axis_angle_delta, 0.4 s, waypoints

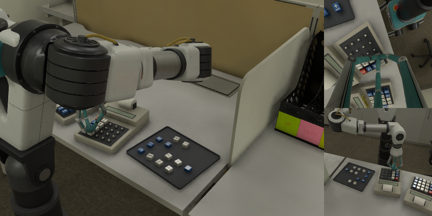R 336 151 55, 0 1 -100, -61 79 0, 0, tips 0 -6 199, 6 3 199, -5 3 199. Camera -344 -670 821, 67 50 -55, 61 -79 1

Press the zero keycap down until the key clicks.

position: 0.2 -1.6 1.0; rotation: -0.05 0.13 -0.99 1.6; gripper: 0.9; thumb: 0.0 -0.8 0.0; index: 0.6 0.5 0.0; middle: -0.7 0.3 0.0
